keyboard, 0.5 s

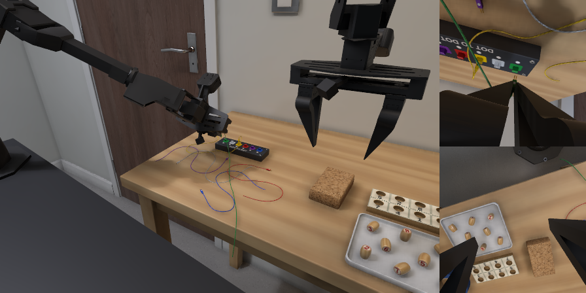R 162 176 340, 1 100 -1, -81 1 59, 66. L -11 322 703, 44 66 61, -82 1 58, 3. Camera 383, -1 46 89, 100 2 0

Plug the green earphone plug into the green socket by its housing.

L> d3 w1 i1 x3
